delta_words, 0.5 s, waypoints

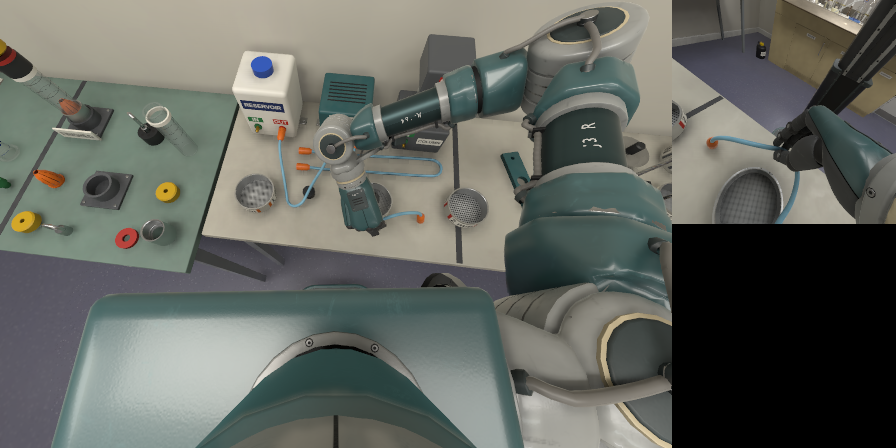R 97 542 185, 34 94 5, 15 0 -99, 1, tips 15 36 126, 24 53 126, 6 51 127, -10 43 56, -22 42 51. Base. Camera 641, 0 95 31, 100 0 0

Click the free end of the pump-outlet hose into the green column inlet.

R left 33 down 47 near 18 tipaway 8 ccw 11 tipleft 9 close 1t502520492i498491497m499490495r500500500l501499500 B500500500
